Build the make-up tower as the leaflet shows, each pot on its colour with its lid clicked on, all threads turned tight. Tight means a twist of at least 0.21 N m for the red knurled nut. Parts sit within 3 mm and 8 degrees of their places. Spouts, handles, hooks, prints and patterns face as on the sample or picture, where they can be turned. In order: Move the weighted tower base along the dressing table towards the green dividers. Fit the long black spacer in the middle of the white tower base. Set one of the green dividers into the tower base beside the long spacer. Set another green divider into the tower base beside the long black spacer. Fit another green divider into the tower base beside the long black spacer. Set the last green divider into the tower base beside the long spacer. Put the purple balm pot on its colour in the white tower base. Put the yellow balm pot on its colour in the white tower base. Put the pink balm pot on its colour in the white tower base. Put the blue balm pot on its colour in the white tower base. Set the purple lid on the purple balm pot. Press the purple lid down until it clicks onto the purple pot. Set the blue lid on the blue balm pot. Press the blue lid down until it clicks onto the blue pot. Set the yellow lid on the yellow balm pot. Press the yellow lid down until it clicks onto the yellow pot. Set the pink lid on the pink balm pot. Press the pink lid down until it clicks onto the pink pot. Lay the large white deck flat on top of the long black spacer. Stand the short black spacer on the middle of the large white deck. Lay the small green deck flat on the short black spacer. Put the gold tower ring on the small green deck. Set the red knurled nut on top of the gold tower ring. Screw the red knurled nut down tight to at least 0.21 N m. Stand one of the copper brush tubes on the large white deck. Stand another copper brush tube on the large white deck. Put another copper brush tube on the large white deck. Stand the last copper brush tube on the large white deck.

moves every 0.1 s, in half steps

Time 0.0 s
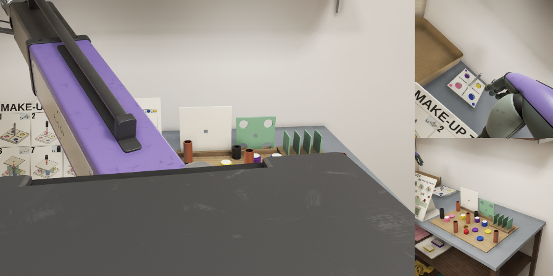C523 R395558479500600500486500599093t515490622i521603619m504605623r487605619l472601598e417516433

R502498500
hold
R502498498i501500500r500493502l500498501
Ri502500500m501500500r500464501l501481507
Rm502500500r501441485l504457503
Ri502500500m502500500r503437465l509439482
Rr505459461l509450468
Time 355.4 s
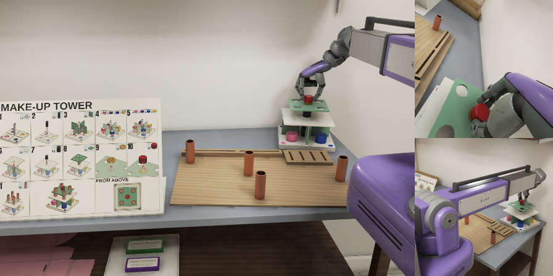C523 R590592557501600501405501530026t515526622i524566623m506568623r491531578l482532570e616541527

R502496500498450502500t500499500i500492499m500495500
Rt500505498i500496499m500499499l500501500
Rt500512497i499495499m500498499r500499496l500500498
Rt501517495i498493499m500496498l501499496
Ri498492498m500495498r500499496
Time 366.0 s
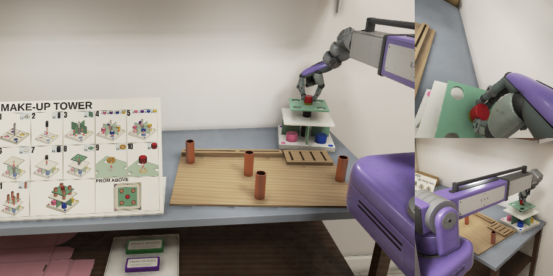C523 R590592558500600500423500564020t513528622i525563623m506565622r492528565l483531557e614541518

R500496500500550500500
R500496498502550500500
R502496498502550500500
R502496498502550500500
R500496500500550500500
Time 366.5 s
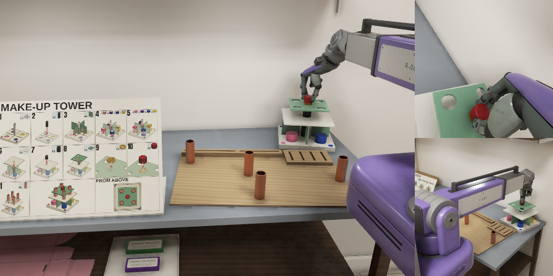C523 R590592558500600500457500590021t513529622i524563623m506565622r492528565l483531557e607541509

R500496500500550500500t509534484i497482494
R502496500500548500500
R502496498502550498500
R502496498500550498500
R500496500500550500500
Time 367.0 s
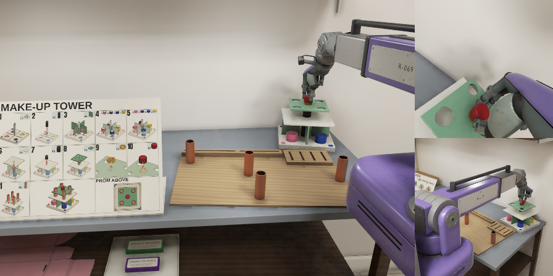C523 R590592558500600500499500600020t513529622i525563623m506565623r492528565l483531557e597541505

R502496500500550500500
R502496500500550500500t511534484
R502496500500550498500
R502496500500544498500
R502496498500532500500t513534484i495482495
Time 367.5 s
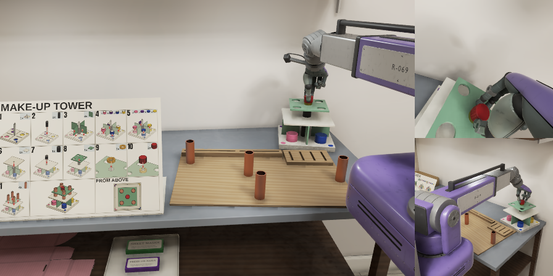C523 R590592558500600500536500593020t512528622i525562623m506565623r492528565l483531557e587541506

R502496498500522500500
R502496500500518500500
R504496497500518500500t514535483
R504496497500518500500
R502498498500500500500
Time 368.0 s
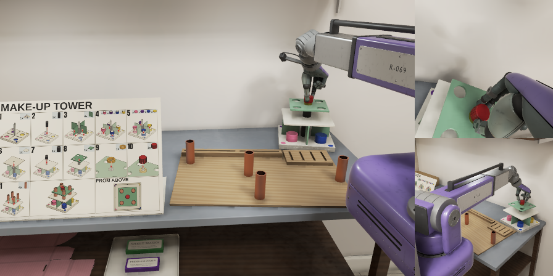C523 R590592558500600500553500585021t512528622i523563623m506565623r492528565l483531557e584541508

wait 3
Rt514535483
Rt514534484i498483495
Rt507517495i499492498m500492497r500500499l500501500
Rt499500500i499500500m500501500r500499500l499500500
Rt500499500i499501500r499500500l500500501
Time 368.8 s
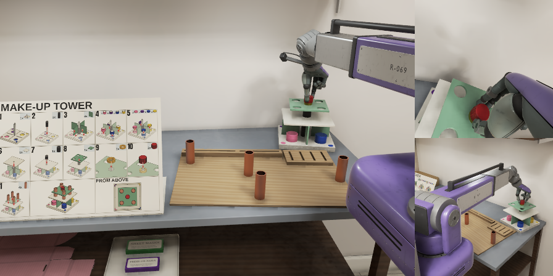C523 R590592558500600500551500586021t513528622i524563623m506565623r492528565l483531556e584541508

Ri499501500m500501500r500501500l500499500
Rt501500500i500501500r500501500l501500500
Rt501499500i500501500m500501500
Rt501495499i500508500m500505499r500500501l500500502
Rt502493499i500509500m500510500r500500505l500499505
Ri500512499r499502509l499501507
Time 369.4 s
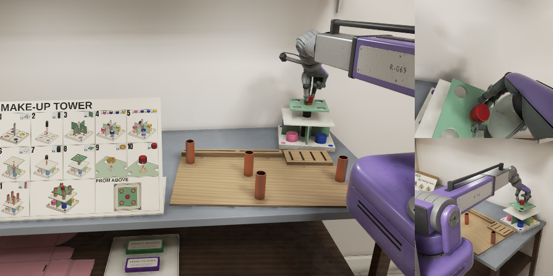C523 R589592558500600500551500586037t514521622i523572624m506574623r492528568l483530559e584541508

Rt501498500i501505499m500505500l500501510
Ri501500499m501500500r499502506
Rt501501500m500498500r500501504l500501506
Rt501501500i500498500r500501503l500501502
Rl500501502
Rm500499500l500501502
hold
Rl500500502
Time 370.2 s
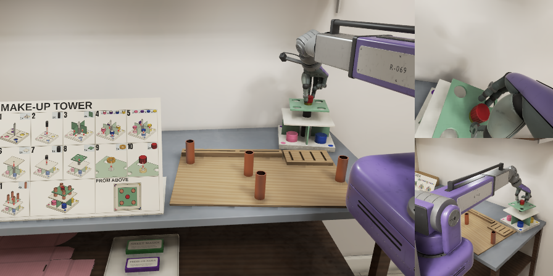C523 R590592558500600500551500586039t515521622i524574623m506574623r491532578l482532569e584541508

R502498498500496500500t500501500i500499500m500499500
R504498497500484500500t500504500i500496500m500496500l500500501
R506498497500470500500m500496500
R504496497500466500500t500504500m500495500
R502496498502470500500t500504500i500497500m500496500
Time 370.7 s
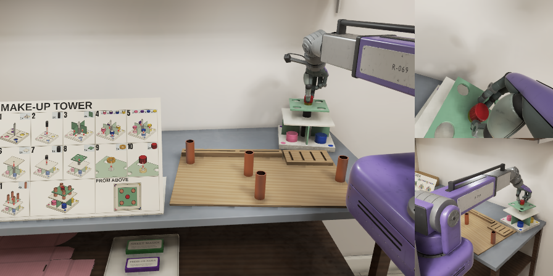C523 R590592558500600500536500593031t515524622i524571623m506570623r491532579l482532570e588541506

Rt500504500i500497500m500496500
R502498500500494500500t500504500i500497500m500496500
R502498500t500499500i500496500m500495500
Rm500501500
Ri500496500m500501500
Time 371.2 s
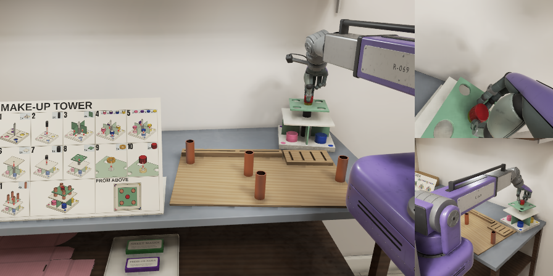C523 R590592558500600500529500596026t515525622i524566623m506567623r491532579l482532570e590541505

Ri500496500
Rt500503500i499500500m500498500
Rt501511497i499496499m500494498r500499497l501500499
Rt501517495i499493498m500491497r500499496l501499496
Rt501517495i499492498l502499496
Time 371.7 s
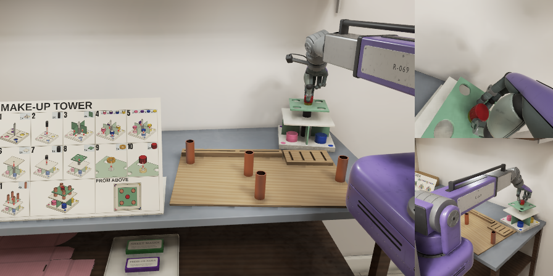C523 R590592558500600500529500596023t516527622i524565623m506565623r491531577l482532569e590541505

Rt501519494i499490498m500490497r500499496l502499496
Rt502522492i498489497m500489496r500499496l502500496
R502498498500508502500r500499496l501499496
R502500498500522502500t502524491i498487497m499487495r500499496l501499496
R502500498500534500500r500499496l500499496
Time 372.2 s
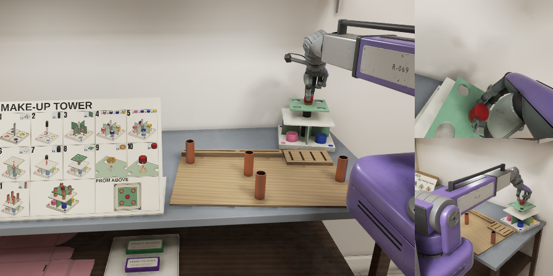C523 R590592558499600500538500592022t514528622i524564623m506565623r492529572l484530561e589541506

R502498498500540500500
R502498498500540500500t505526490i497486496m500486494r500499496
R504500497500540500500t507529488i497485495m500483493r500499496l500501499
R504498497500540500500t509531486i497484495m500482492r500499496l500501499
R504498497498540500500t511532486i497485495m499482492r500500496l500501499
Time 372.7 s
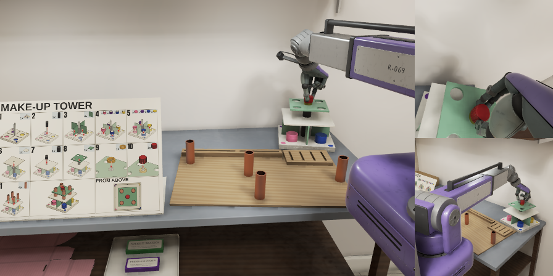C523 R590592558499600501565500576020t509529621i525562622m507565623r492528567l483530558e581541509

R504498497498536500500t513531486l500501499
R503498496500526498500t515531486m498481491r500500497
R505498495500518498500
R502498498500500500500t517532486r500501497
hold
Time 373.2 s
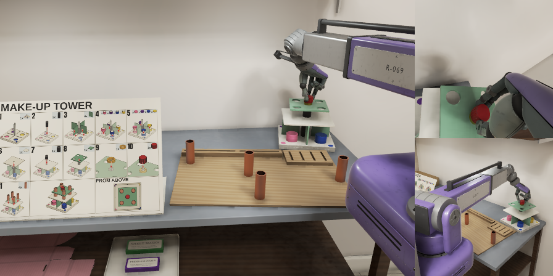C523 R590592558500600501577499563020t508529621i525561622m508566623r492528565l483531556e577541513

Rt518532485m497480491
hold
hold
Rt514530488i497487496m499482492
Rt508514496i498494498m500492497r500500499
Rt500499500i500501500m501500500r500500501l501500500
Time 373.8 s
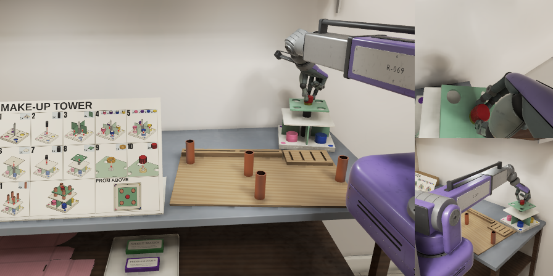C523 R590592558500600501576500565020t509529621i525562622m505566623r492529564l483531556e578541512

Rm501501500r499500500l501500500
Rt501499500i500501500r500500499l499500500
Rt501500500m500501500r500500499l499500500
Rt501499500i500502500m500502500
Rt502495499i500506500m500506499r500500502l501500502
Rt505491500i500512500m500508499r499501505l501499506
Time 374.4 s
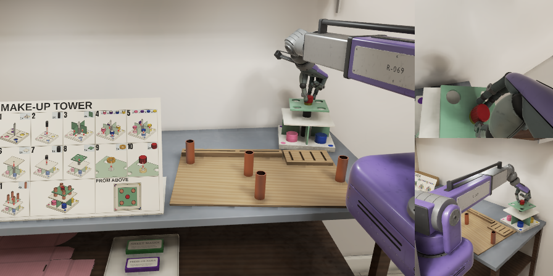C523 R590592558500600501576500565030t509524621i525567623m506571623r492529565l482531557e577541513

Rt505494500i499510500m500505499r499501506l500500510
Rt504498501i499505500m500502500l500499508
Rr500500506l500501508
Rt502502500r500500505
Rt501501500i499499500r500500505l500502505
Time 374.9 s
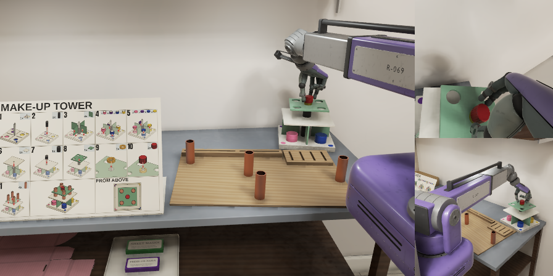C523 R590592558500600501576500564039t514520622i524574623m506574623r492530575l482531568e577541513

Rr500501503
Rl500501502
Rr500501501l500501502
hold
R502494498
R502480498
R502468498
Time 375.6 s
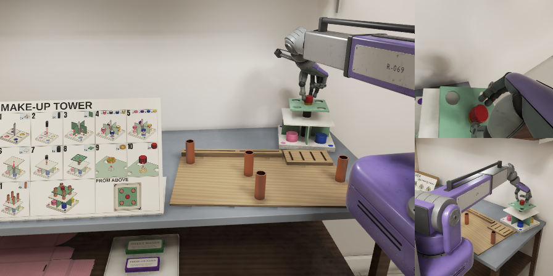C523 R590590558500600501576500564039t515521622i523574623m506574623r492531578l481532571e577540513

R502460498
R499464494500498500500t500499500i500501500m500501500
R487474481500496500500
R469488460500492500500
R445492435500488500500
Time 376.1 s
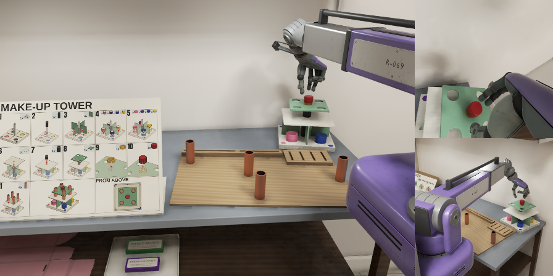C523 R585584553500600501574499568040t514520622i523575623m506575623r492531578l481532571e575534509

R428494413500484500500
R419496402500482500500
R416498396500480502500
R414498396498480502500
R414498396498482500500
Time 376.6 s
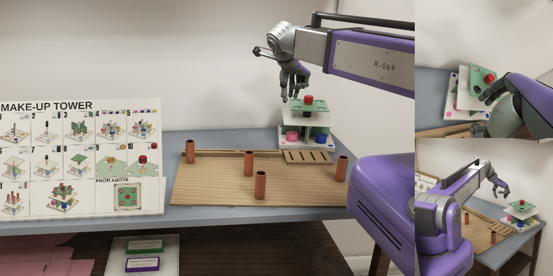C523 R564584528500600501562499579040t514520622i523575623m506575623r492531578l481532571e562534483

R414500398498482500500
R414506398498480502500
R414514396498480502500
R416524400498482500500
R419540404498482500500
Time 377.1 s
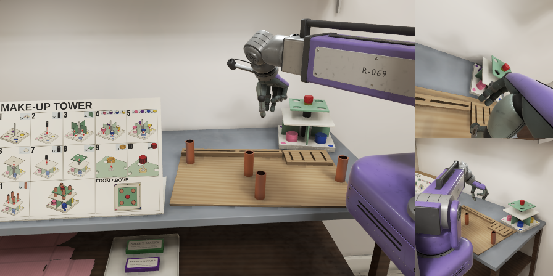C523 R542587502500600501548499588040t514520622i523575623m506575623r492531578l481532571e549536459

R428560415498482502500
R443580433498486502500
R460588453498492502500
R481570476498496500500
R492546489
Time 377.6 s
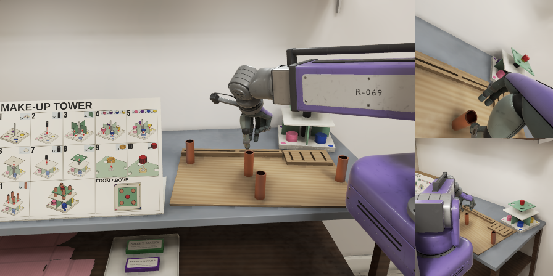C523 R530606489500600500541500591040t514520622i523575623m506575623r492531578l481532571e541551445

R500520498
R502506500
R502498500500500502500
R502498500
hold
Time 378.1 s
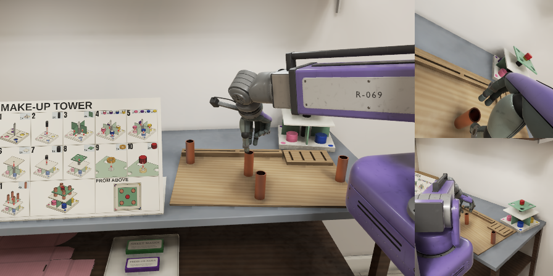C523 R530608489500600500540500591040t514520622i523575623m506575623r492531578l481532571e541553445

R502506500
R502514500
R502524502
R504532501t501500500i500501500
R504530499t501504500i500498500m500496500
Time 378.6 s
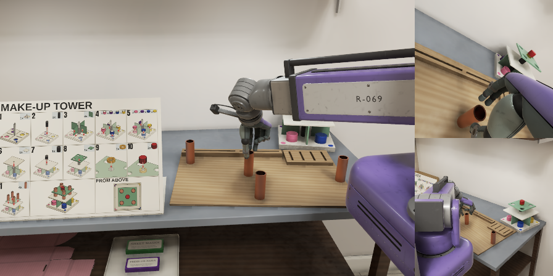C523 R530613490500600500541500591040t515520622i524575623m506575623r492531578l481532571e541557446

R502522500t500505500i500497500m500495500
R502512500
Rt500504500i500497500m500495500
Rt500503500m500495500
Rt500503500i500498500m500495500
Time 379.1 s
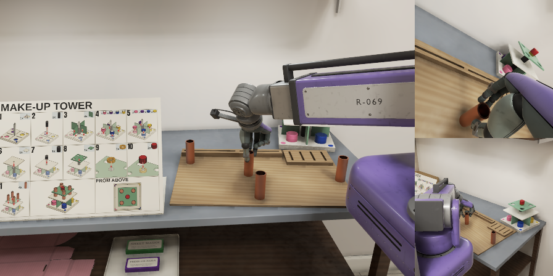C523 R531616490500600500540500591028t515526622i523571623m506567623r492531578l481532571e541560446

Rt500503500i500497500m500495500
Rt500504500m500495500
Rm500495500
Rt500499500i500497500m500501500
hold
